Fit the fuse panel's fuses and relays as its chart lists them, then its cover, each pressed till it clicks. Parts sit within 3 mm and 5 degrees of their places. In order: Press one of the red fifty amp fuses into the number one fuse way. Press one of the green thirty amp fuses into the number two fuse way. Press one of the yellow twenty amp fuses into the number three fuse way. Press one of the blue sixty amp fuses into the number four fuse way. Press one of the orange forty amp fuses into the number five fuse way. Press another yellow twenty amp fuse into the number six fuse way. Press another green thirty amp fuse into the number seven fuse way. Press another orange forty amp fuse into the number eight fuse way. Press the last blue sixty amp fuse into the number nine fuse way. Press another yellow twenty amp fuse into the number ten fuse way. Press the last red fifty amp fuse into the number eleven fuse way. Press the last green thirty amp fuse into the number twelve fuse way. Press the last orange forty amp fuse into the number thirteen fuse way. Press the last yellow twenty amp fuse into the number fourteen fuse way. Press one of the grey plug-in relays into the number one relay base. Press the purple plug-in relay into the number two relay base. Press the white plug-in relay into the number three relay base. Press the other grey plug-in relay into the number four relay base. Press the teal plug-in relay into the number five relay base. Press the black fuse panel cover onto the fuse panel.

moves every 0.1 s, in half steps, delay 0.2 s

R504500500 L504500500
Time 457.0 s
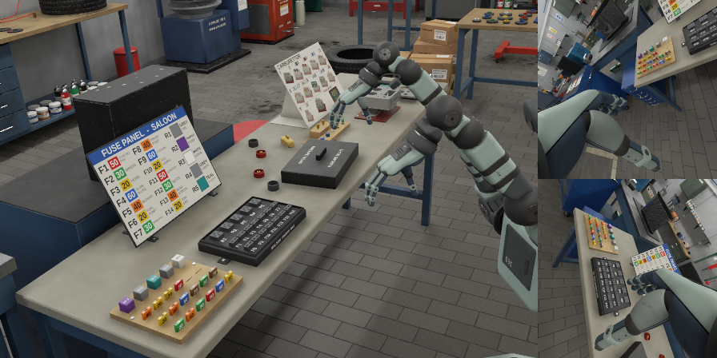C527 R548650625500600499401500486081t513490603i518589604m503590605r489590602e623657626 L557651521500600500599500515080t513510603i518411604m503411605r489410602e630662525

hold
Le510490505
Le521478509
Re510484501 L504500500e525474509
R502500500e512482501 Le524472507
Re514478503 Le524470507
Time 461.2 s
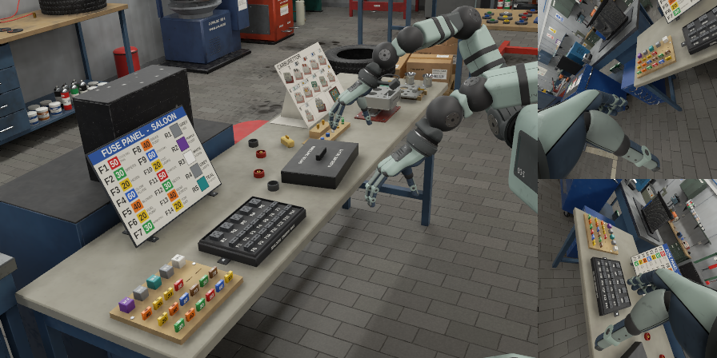C527 R548650625500600500401500486081t513490603i518589604m503590605r489590602e632595664 L557651521500600500599500515080t513510603i518411604m503411605r489410602e650585510

hold
hold
hold
hold
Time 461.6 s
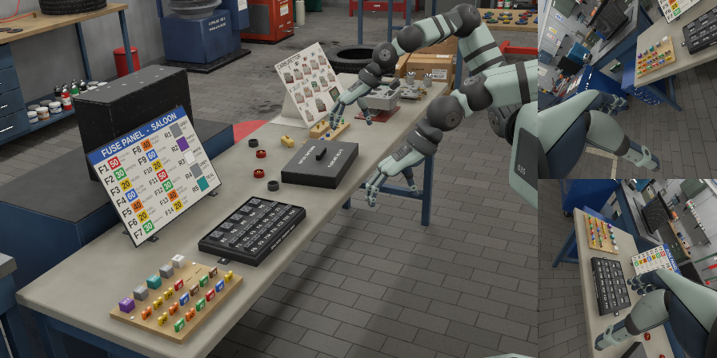C527 R548650625500600500401500486081t513490603i518589604m503590605r489590602e632594665 L557651521500600500599500515080t513510603i518411604m503411605r489410602e650584510

B503501496
B510502489
B518503481
B525504473
L494502498 B532506465
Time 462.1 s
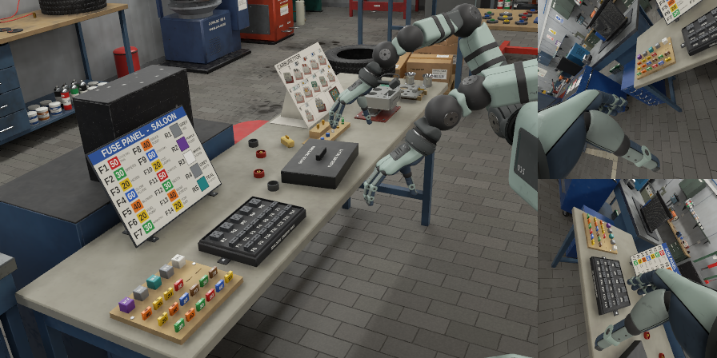C527 R548650626500600500401500487081t513490603i518589604m503590605r489590602e631594665 L556650523500600500599500514080t513510603i518411604m503411605r489410602e647584510

B539507458
B544507452
B548507447
B552507443
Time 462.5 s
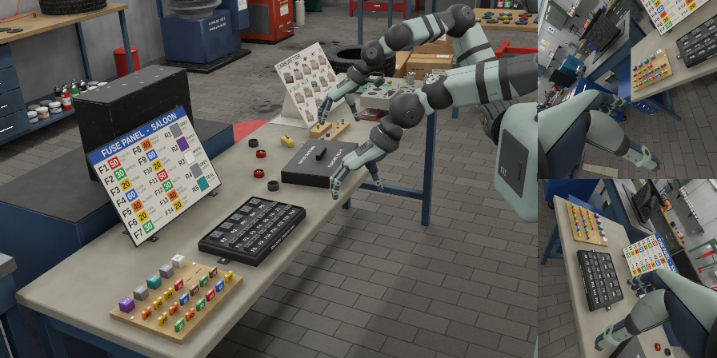C527 R539650636500600500400500497081t513490603i518589604m503590605r489590602e627594665 L537651532500600500600500504080t513510603i518411604m503411605r489410602e627584510

B555508441
B556508439
B556508438
B556508439
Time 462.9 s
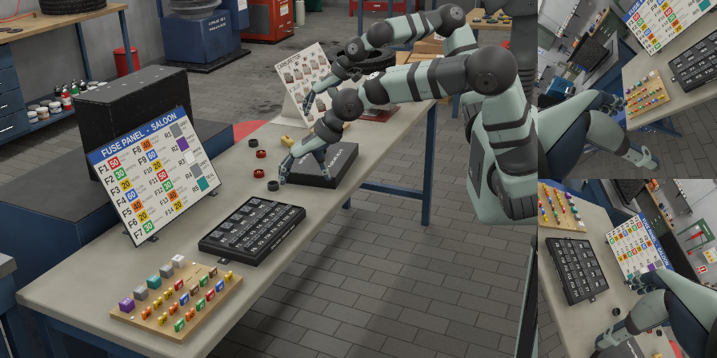C527 R530650653500600500401500514081t513490603i518589604m503590605r489590602e621594668 L509651551500600500599500487080t513510603i518411604m503411605r489410602e595584514

B555508440
B552508443
B548507447
B543507453
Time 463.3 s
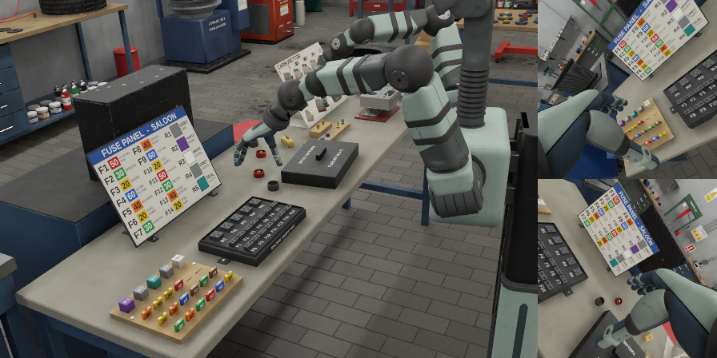C527 R522650674500600500405500532081t513490603i518589604m503590605r489590602e615594672 L483651578500600500595500468080t513510603i518411604m503411605r489410602e561584526

B538506458
B532505465
B525504473
B517504481
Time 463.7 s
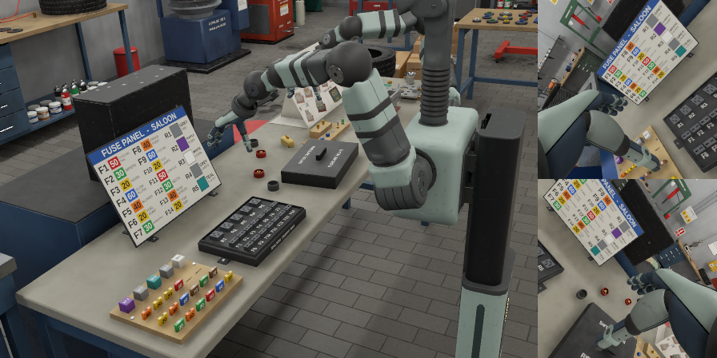C527 R519650692500600500411500546081t513490603i518589604m503590605r489590602e611594675 L466651602500600500589500455080t513510603i518411604m503411605r489410602e536584539

B510502489
hold
hold
hold
